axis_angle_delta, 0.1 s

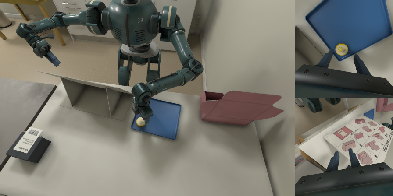R 332 -393 179, 31 64 -70, 11 71 69, 30. L 535 155 89, 0 0 -100, 77 64 -1, 64. Base. Camera 843 241 738, -54 -11 -83, -18 98 -1

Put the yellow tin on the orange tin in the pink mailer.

right position: 0.0 0.0 0.0
left position: 0.0 -1.0 -1.9; rotation: -0.60 -0.68 -0.42 0.3
base: 0.0 0.0 0.0
